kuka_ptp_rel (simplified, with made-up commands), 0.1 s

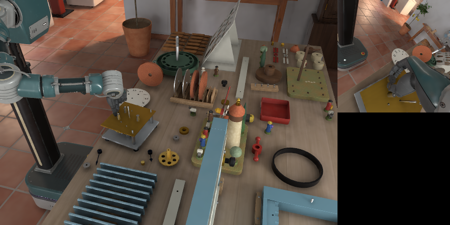R joints 67 49 -78 81 114 -79 -89, 509 -176 899, 0 1 -100, -40 92 1, 21, tips 16 29 124, 24 64 126, 5 65 126, -10 42 56, -22 41 51. Torso joints 733. Base. Camera 968 -1025 1622, -21 76 -62, 97 25 -2

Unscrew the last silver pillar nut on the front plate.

PTP_REL {A1 -0.75, A2 2.00, A3 0.27, A4 2.72, A5 -0.08, A6 0.58, A7 0.47}
GRIP(26.0)
SET_thumb({thumb_x 0.2, thumb_y -3.4, thumb_z 0.1})
SET_index({index_x -0.3, index_y 2.2, index_z 0.0})
SET_middle({middle_x 0.1, middle_y 2.3, middle_z 0.0})
